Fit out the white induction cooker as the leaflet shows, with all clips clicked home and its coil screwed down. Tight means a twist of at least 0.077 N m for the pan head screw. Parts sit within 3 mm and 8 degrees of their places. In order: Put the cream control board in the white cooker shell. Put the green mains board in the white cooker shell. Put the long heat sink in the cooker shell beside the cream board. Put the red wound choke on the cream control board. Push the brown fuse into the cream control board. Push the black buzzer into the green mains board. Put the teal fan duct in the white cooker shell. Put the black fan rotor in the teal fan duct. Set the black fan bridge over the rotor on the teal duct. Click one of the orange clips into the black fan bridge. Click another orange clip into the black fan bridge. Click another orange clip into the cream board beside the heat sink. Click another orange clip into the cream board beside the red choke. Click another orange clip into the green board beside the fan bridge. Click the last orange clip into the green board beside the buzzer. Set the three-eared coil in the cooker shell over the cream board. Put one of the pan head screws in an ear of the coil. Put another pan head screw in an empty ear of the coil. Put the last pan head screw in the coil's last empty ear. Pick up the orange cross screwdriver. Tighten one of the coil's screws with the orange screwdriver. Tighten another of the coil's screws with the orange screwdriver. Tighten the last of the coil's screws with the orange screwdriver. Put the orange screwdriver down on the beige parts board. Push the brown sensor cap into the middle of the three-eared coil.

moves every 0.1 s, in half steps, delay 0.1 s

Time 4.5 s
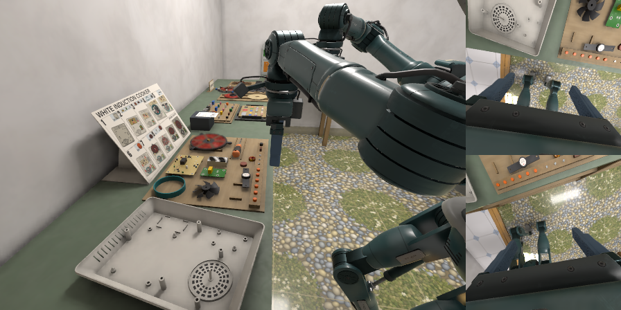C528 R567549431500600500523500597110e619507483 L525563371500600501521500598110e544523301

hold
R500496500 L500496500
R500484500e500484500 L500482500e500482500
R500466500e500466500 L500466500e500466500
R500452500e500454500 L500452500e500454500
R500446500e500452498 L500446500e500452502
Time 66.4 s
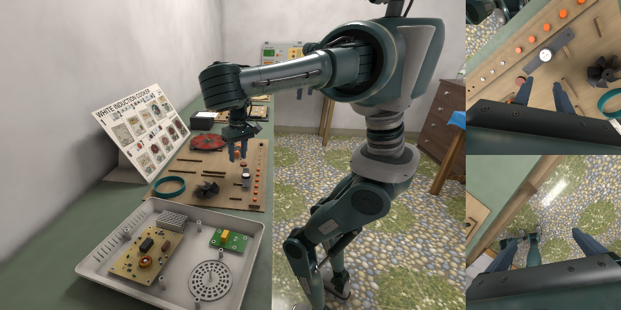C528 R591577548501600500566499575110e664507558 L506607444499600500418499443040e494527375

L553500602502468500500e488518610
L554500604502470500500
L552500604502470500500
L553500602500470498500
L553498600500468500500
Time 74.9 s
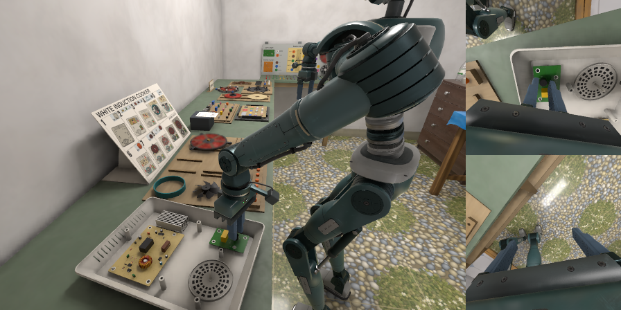C528 R591577548501600500566499575110e664507558 L502616359499600500443499418020e546512323

hold
hold
hold
L500502500
L500510500
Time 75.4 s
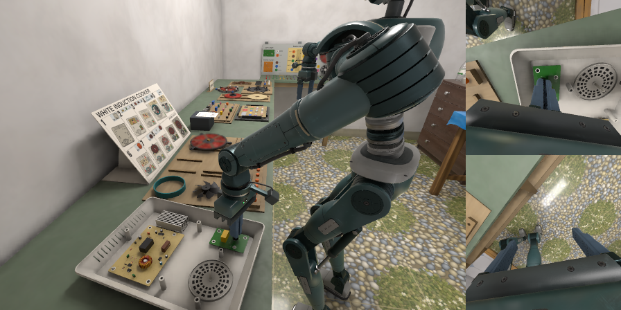C528 R591577548501600500566499575110e664507558 L502616359499600500443499418003e546512323

L500518500
L500524500
L500530500
L500530500
R496500498500500500500 L500530500
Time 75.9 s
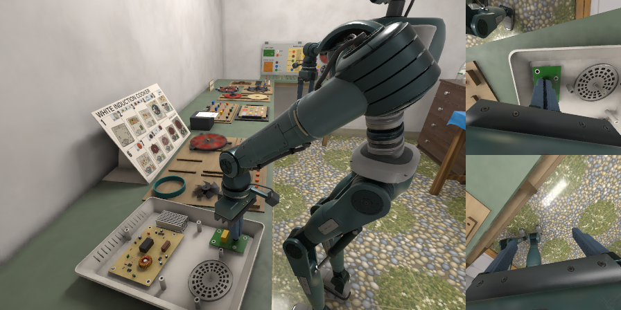C528 R592577549500600500566500575110e664507558 L502617359498600500444499417003e544512324

hold
hold
L500512500e500510500
L500492500502500498526
L494462505
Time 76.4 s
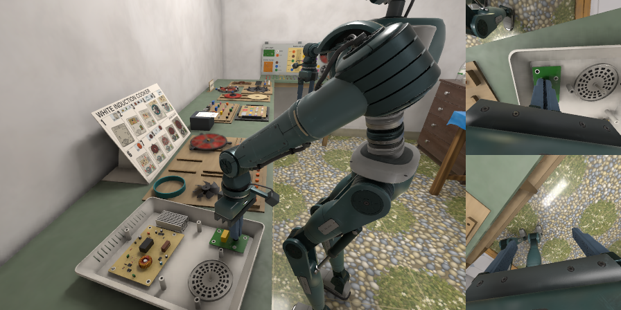C528 R592577549500600500566500575110e664507558 L502617359499600499444499417003e545513324

R500498500 L485436515500506500500
L463448536500518500500
L439476554500530500500
L422496565500536500500e418528528
L420500572500538500500e413532536
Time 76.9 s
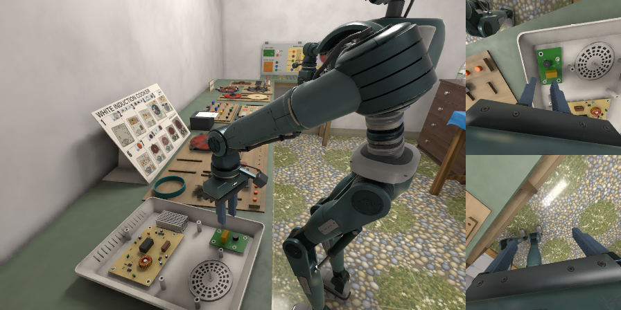C528 R591577548500600500566500575110e664507558 L494607366499600500434500425029e542512325

L418500572500538500500e414526544
L418500572500538500500
L420500572500538500500
L420500572500538502500
L420500570500538502500
